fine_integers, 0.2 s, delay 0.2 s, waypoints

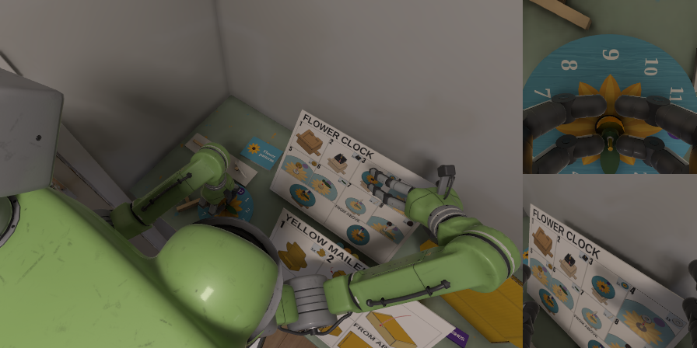R 460 -418 361, 74 35 -57, 43 -90 0, 126, tips 18 -74 147, 18 74 147, -18 74 147, -18 -74 147. L 357 18 74, 3 5 -100, 96 -29 1, 5, tips 18 11 131, 18 -10 130, -18 -12 132, -18 13 132. Base. Camera 39 -274 991, 43 21 -88, 40 -92 -2
45996,-41789,36077,-25528,-5717,-13332,12610,1841,-7385,14667,1842,7369,14672,-1842,7368,14672,-1842,-7366,14673,35717,1819,7425,-25084,-18515,-769,526,1839,1079,13082,1842,-1047,13029,-1842,-1170,13218,-1842,1312,13229,0,0,0

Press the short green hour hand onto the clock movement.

45986,-41834,36043,-25524,-5712,-13330,12610,1841,-7381,14668,1842,7362,14674,-1842,7362,14674,-1842,-7362,14674,35699,1724,6954,-25090,-18504,-788,2130,1839,1879,12982,1842,-1847,13029,-1842,-9,11789,-1842,-183,11597,11,6,1
